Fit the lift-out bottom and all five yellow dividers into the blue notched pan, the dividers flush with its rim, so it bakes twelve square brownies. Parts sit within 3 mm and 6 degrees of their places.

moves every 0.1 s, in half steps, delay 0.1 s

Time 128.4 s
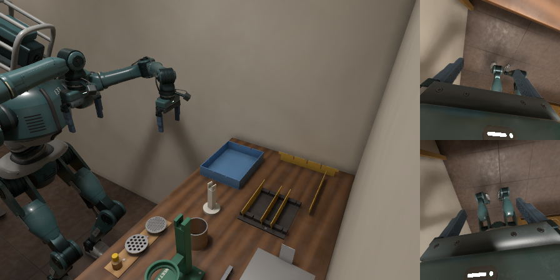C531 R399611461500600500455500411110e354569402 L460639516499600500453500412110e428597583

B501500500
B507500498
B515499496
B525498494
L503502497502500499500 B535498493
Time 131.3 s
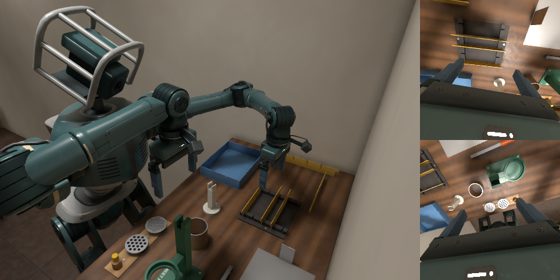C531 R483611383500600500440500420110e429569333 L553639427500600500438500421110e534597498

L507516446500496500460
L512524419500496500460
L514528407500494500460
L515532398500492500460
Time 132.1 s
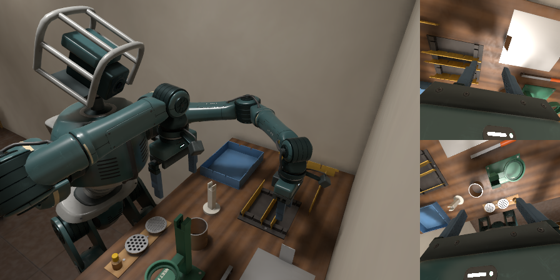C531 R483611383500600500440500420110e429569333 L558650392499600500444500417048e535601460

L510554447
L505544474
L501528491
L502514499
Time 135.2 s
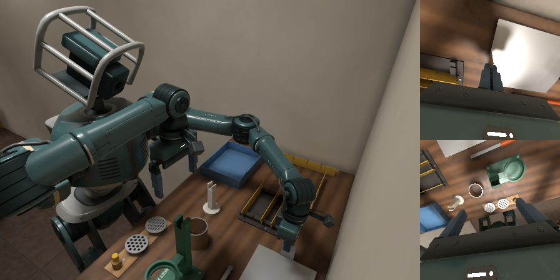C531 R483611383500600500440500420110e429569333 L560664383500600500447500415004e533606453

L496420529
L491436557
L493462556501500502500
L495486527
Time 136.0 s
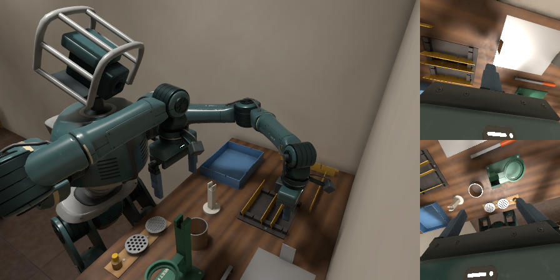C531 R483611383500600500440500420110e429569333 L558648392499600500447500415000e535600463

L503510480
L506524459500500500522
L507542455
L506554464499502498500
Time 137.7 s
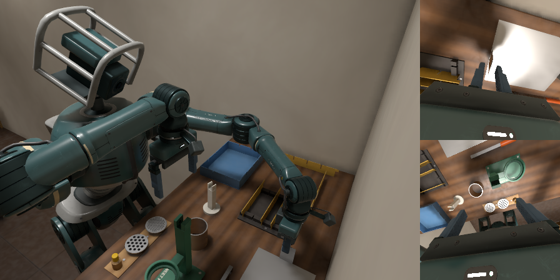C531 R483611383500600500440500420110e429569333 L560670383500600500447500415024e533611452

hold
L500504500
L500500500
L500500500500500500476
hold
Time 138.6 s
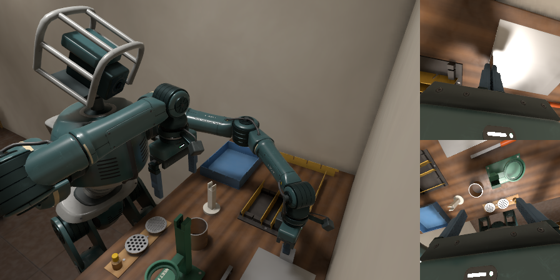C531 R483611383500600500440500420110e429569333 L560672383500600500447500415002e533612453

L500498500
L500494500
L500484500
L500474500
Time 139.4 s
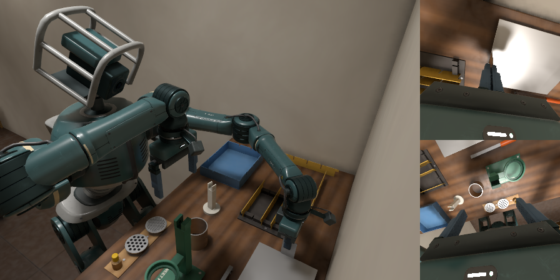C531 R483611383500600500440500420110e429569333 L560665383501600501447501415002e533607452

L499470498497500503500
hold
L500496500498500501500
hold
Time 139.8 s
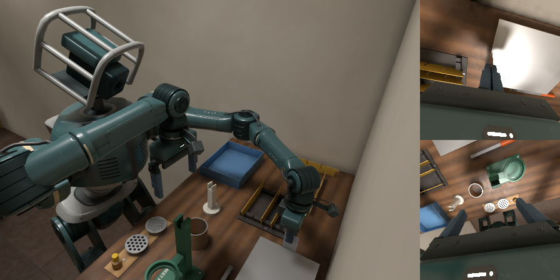C531 R483611383500600500440500420110e429569333 L560660383500600500447500415002e533606453

hold
L497476514
L495454532
L493442554497500503500
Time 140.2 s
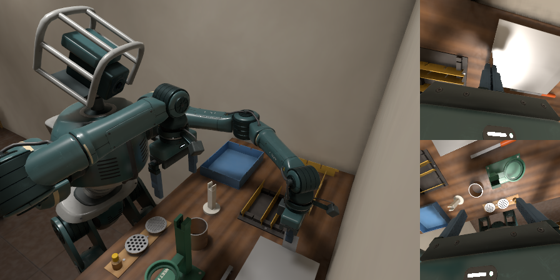C531 R483611383500600500440500420110e429569333 L560657385500600501447501415002e534603456

L490450570
L490462581
L488470588499498503500
L488476592500498504500
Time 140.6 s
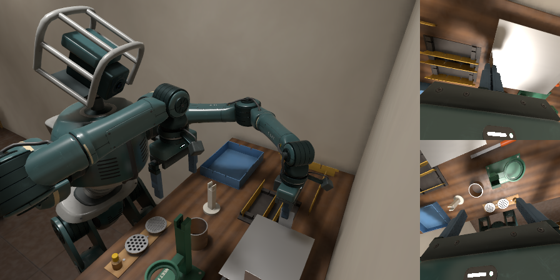C531 R483611383500600500440500420110e429569333 L558648400500600500447500415002e537600474

L486478593498500505500
L486478593
L488476592
L488476592500500504500
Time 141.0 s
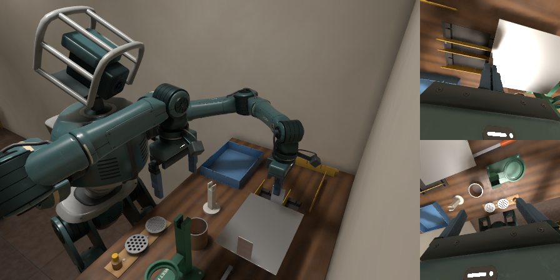C531 R483611383500600500440500420110e429569333 L555643419498600499447498415002e535600494

L488478592
L488480592
L488480592497498503500
L488486592
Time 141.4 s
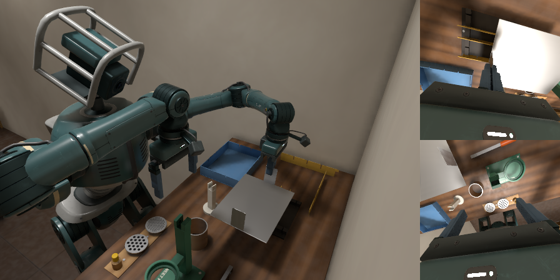C531 R483611383500600500440500420110e429569333 L553639439497600499447497415002e530601511

L488494594
L486498593500500504500
L486500593
L488502594
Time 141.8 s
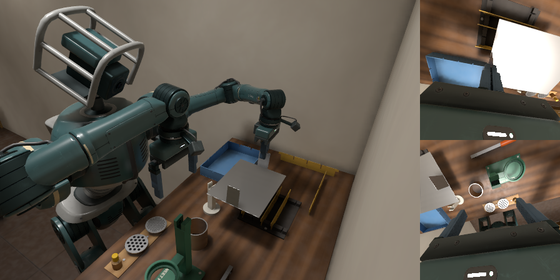C531 R483611383500600500440500420110e429569333 L550638459495600498447496415002e520605527

L488502594499500503500
L488502594497500503500
L486502593
L486502595499500503500
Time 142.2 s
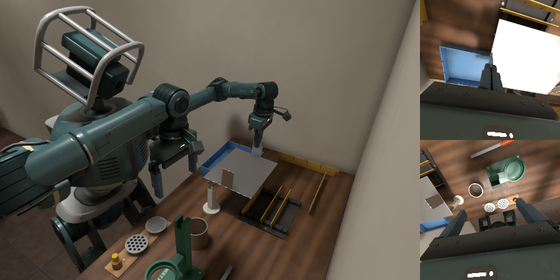C531 R483611383500600500440500420110e429569333 L547639479494600498447495415002e508609539

L488502592500500504500e442522539
L488508592e441528535
L488516592497498503500e437514537
L488522592e432498534
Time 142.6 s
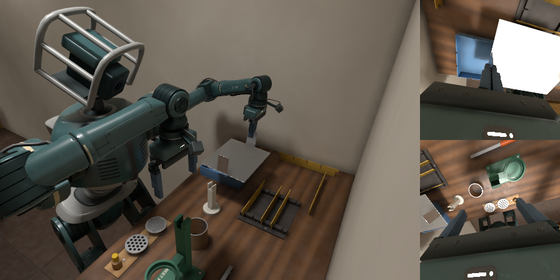C531 R483610383500600500440500420110e429569333 L544640498492600498447494415002e495613548

L488524592499500503500e431482532
Re500500500 L489524590499500503500e431470526
L487528586e435458520
L490540570e447458513
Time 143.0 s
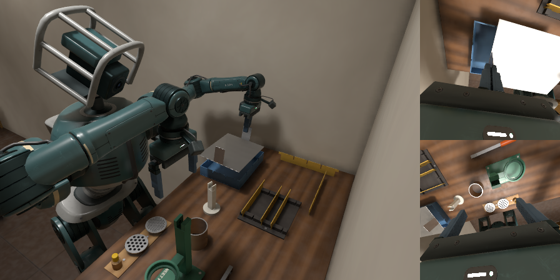C531 R483611383500600500440500420110e429569333 L542646518490599497448492415002e480607553

L492548548e464468507
L496542523499500503500e485484501
L498528507e498500501
L500514500
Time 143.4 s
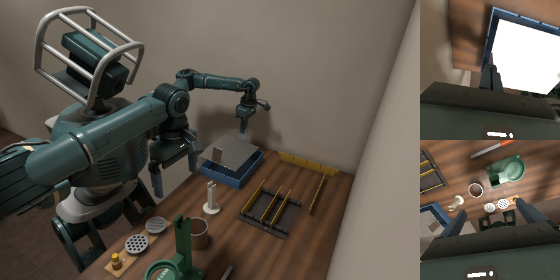C531 R483611383500600500440500420110e429569333 L541655526490599497448492415002e476603554

L499506498
L499502498498500501500
hold
L500498500
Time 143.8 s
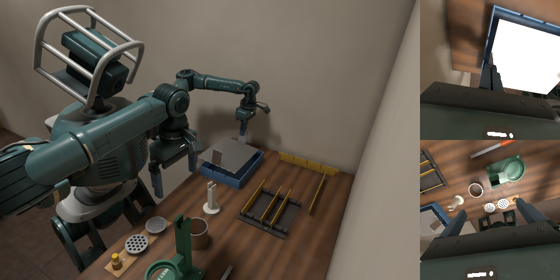C531 R483611383500600500440500420110e429568333 L541656526490599497448492415002e476603554

hold
L502500499
L515506499
L525514499501500502500
L522522500
L511522500
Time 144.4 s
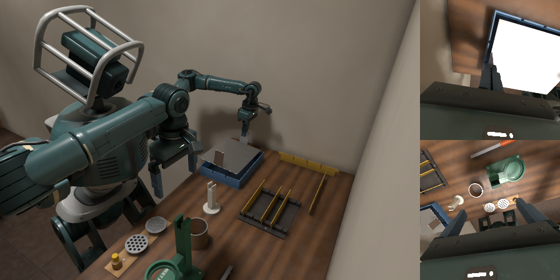C531 R483611383500600500440500420110e429568333 L544658526490599498448493415002e480604553

L506514500
L507506502
L503508501493500494500
L494514502491500488500
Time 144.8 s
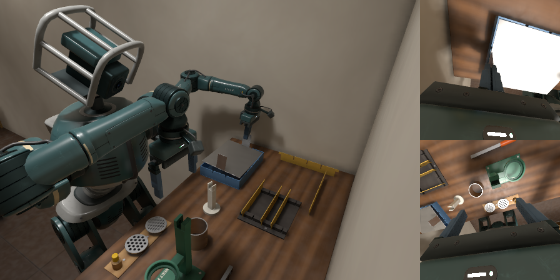C531 R483611383500600500440500420110e429568333 L546661527490599497448492415002e480604553

L494516500500498487500
L494518496509500490500
L496524495
L497532497
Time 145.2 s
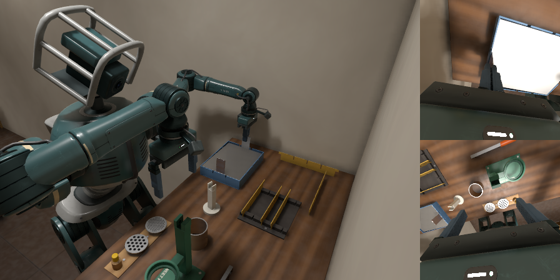C531 R483611383500600500440500420110e429568333 L545665526499600500447499415002e476603554

L497532499
L498524501
L500512500
hold
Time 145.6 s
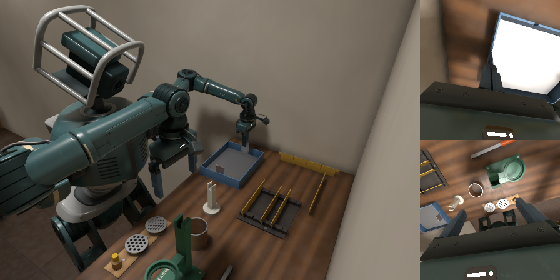C531 R483611383500600500440500420110e429568333 L544672526499600500447499415002e477603554

hold
L499504498
L499506498
L498506501e500506500
Le500506500
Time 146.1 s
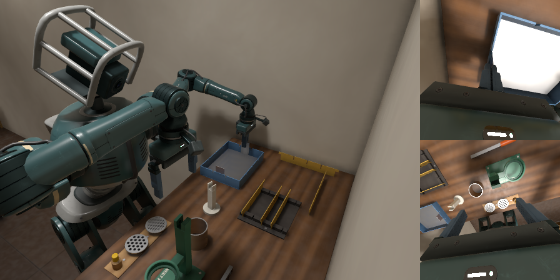C531 R483611383500600500440500420110e429569333 L544672526499600500447499415002e476603554

hold
hold
L500502500
L500500500500500500522
hold
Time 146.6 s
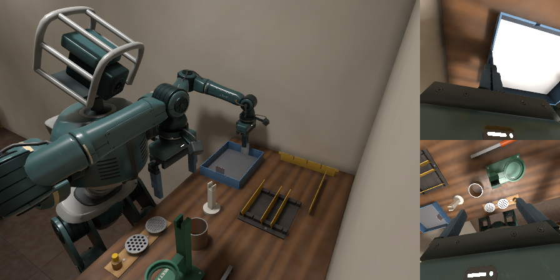C531 R483611383500600500440500420110e429569333 L544672526499600499447499415002e476603554

hold
hold
hold
hold
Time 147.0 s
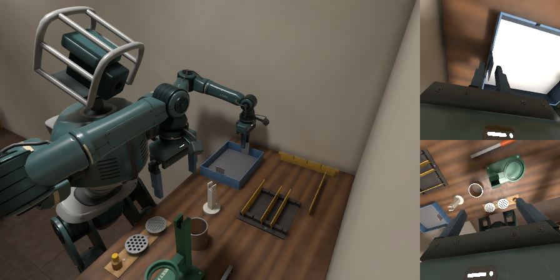C531 R483611383500600500440500420110e429569333 L544672526499600499447499415024e476603554

L500494500
L502474499
L509454496
L535452485504500499500
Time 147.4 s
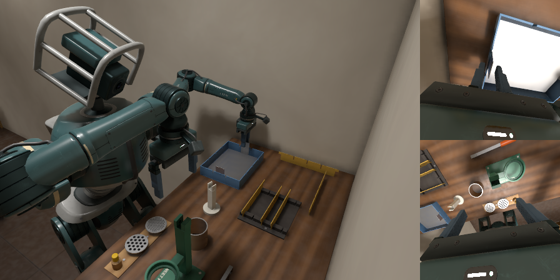C531 R483611383500600500440500420110e429569333 L545667526499600499447499415024e476603554

L565462474507500497500
L587480465511500494500
L597494463511500494500
L599500461510500492500
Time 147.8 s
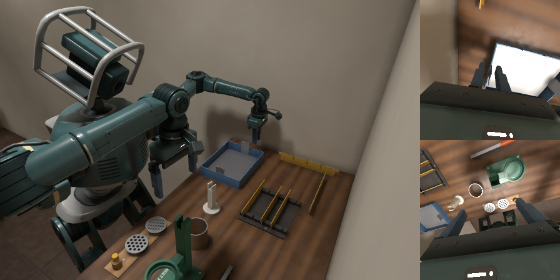C531 R483611383500600500440500420110e429569333 L561662520503600505448506415024e492605549

L599502461510500492500
L600500460510500492500
L601500462511500494500
L601500462512500491500
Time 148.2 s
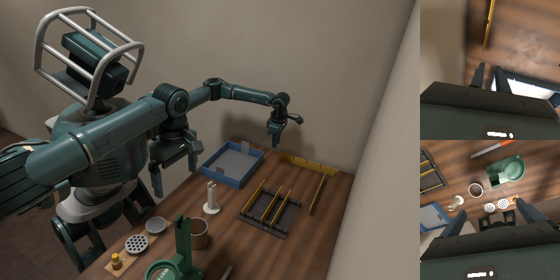C531 R483611383500600500440500420110e429569333 L582662511507599512448514416024e511610537

L601500462512500491500e577516420
L600500460512500491500e573510411
L597502463512500491500e567504404
L577522471508502493500
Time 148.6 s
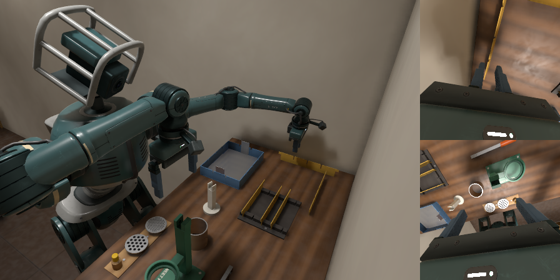C531 R483611383500600500439500420110e429569333 L603662503511597520450522417024e526613519

L551538483506502493500
L526540495
L508528499
L503514501
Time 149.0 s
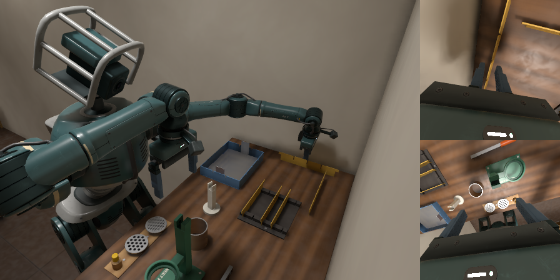C531 R483611383500600500440500420110e429569333 L609669501513597522450526418024e530615511

L500508500500500500500
L500504500
hold
hold
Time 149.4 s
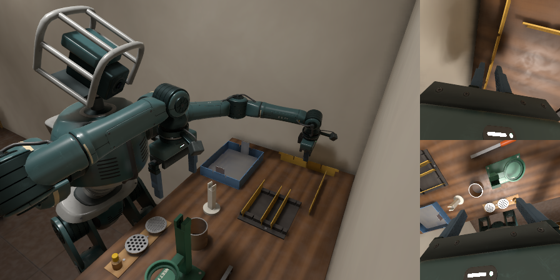C531 R483611383500600500440500420110e429569333 L609670501513597522450526418024e530615511

L501522502
L503544501
L503544501
L501530502
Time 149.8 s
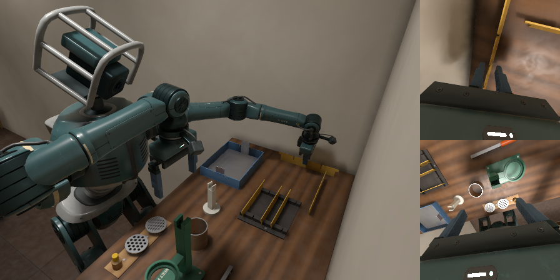C531 R483611383500600500440500420110e429569333 L610677501513597522450526418024e530618509

L500514500
hold
hold
L500500500500502500476
hold
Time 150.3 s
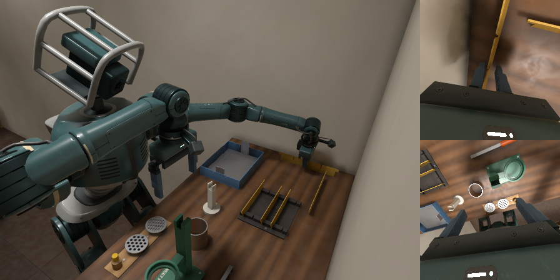C531 R483611383500600500440500420110e429569333 L610679501513597522450526418024e530618509

hold
hold
hold
hold
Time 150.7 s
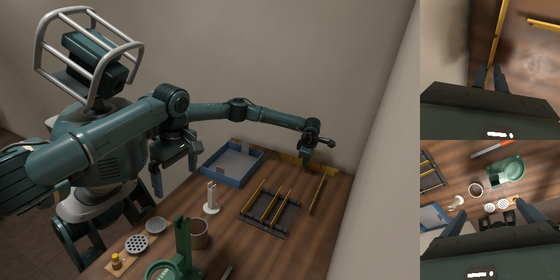C531 R483611383500600500440500420110e429569333 L610679501514597522449526418009e530618509

hold
hold
L500494500
L500472500
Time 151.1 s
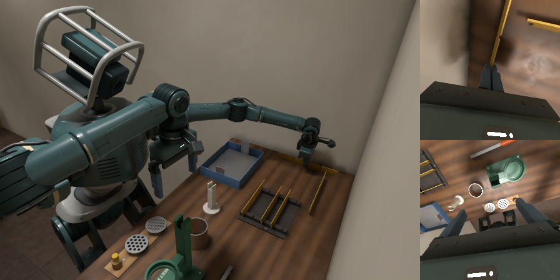C531 R483611383500600500440500420110e429569333 L610679501514597522449526418002e530618509

L500444500
L500418500500498500500
L494406500500496500500
L471422502498486501500
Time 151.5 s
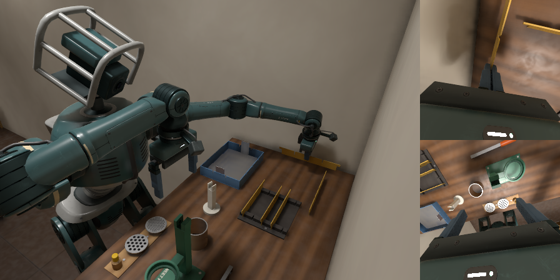C531 R483611383500600500440500420110e429569333 L610666501513597522450526418002e530613511

L448448504497474503500
L432474506496464506500
L427490504493462505500
L425498505493462505500
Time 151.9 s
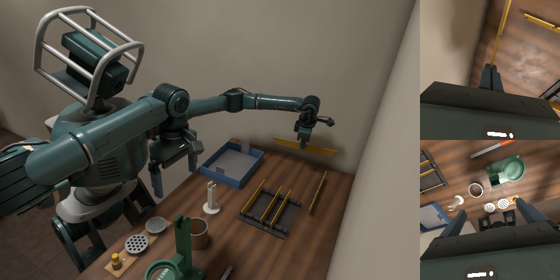C531 R483611383500600500440500420110e429569333 L599656502507597522466523409002e525611521

L423500505493462505500
L424500503493460505500
L424500503493460505500
L424500503493462505500
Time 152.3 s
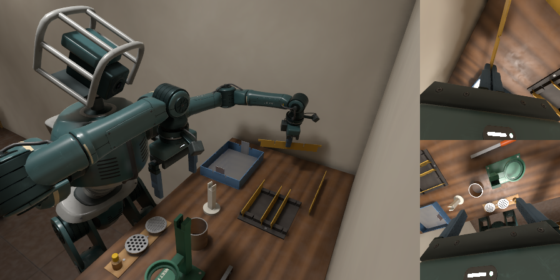C531 R483611383500600500440500420110e429569333 L583655503500598518492518402002e517611531

L425500505494462502500
L427498504494460502500
L426498502493460503500
L426498502492462501500
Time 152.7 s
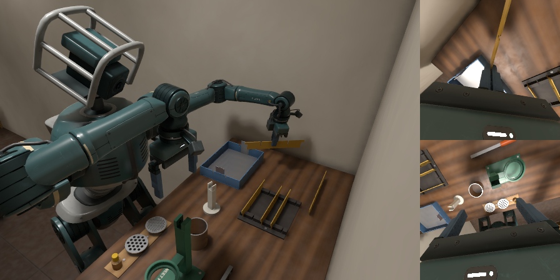C531 R483611383500600500440500420110e429569333 L568655504494599513519514403002e508608539

L426498502492462501500
L426498502492462501500e447492535
L428498501494462500500e442498534
L429498503494462500500
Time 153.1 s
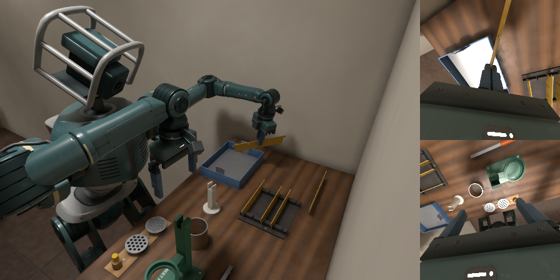C531 R483611383500600500440500420110e429569333 L552655504492600506545509411002e496607547

L429498503494462500500
L429498503493462498500
L430496503493462498500
L430496503493462498500
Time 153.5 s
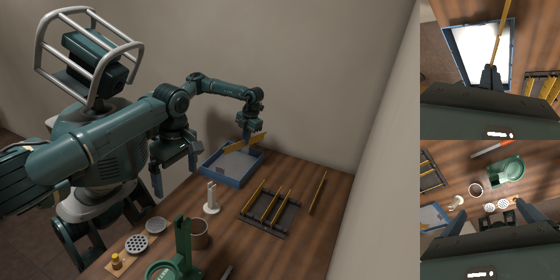C531 R483611383500600500440500420110e429569333 L537654505493600499568504426002e481605553

L432502502495464498500
L444522504497470497500e432502513
L458538503497478499500
L479538501497488499500
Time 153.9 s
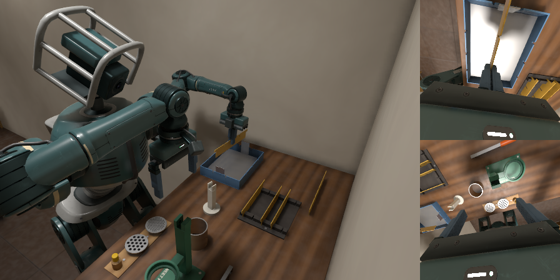C531 R483611383500600500440500420110e429569333 L525657505496600494583500445002e468605556

L492526501
L498516501
L500508500
hold
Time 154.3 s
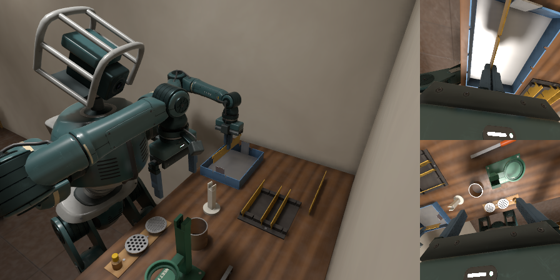C531 R483611383500600500440500420110e429569333 L523662505496600493585500448002e466605556

hold
hold
L500508496
L501518491
L501528491
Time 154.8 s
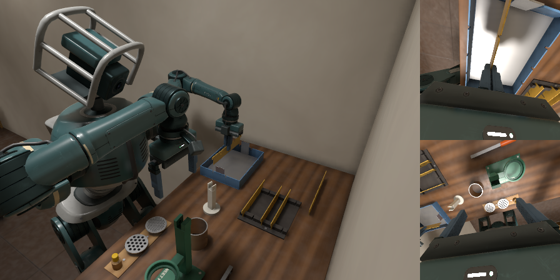C531 R483611383500600500440500420110e429569333 L523664505496600493585500447002e467604556

L499534498
L500526500
L501514502
L501506504
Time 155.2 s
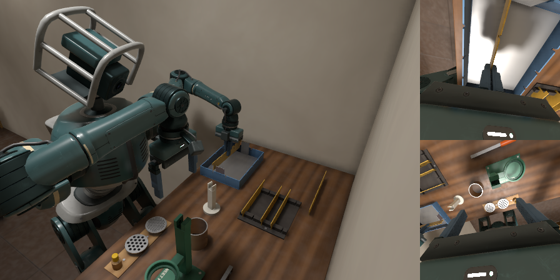C531 R483611383500600500440500420110e429569333 L523670504496600493585500447002e468604556

L502504506502500499500
L501508502507500497500
L500514500511500494500e508504499
L499522498511500494500
